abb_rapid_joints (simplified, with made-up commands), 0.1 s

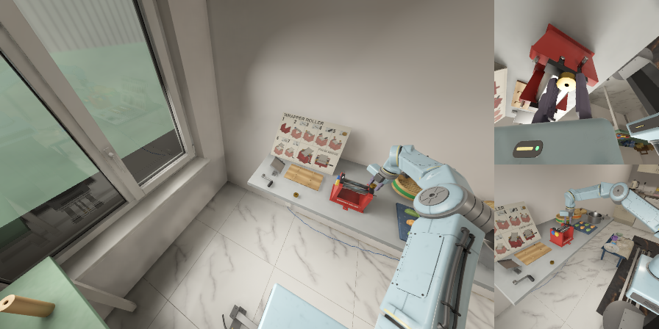R joints 15 64 28 50 -51 84 -151, 750 -57 145, 0 -1 -100, -71 -70 0, 27. Torso joints 575. Base. Camera 12 226 749, 64 37 -67, 50 -87 0
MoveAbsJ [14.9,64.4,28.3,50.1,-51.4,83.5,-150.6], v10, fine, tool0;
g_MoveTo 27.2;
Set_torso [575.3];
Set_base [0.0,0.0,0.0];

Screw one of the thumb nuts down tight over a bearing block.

MoveAbsJ [14.7,64.5,28.0,49.6,-51.3,83.8,-149.9], v20, fine, tool0;
g_MoveTo 22.3;
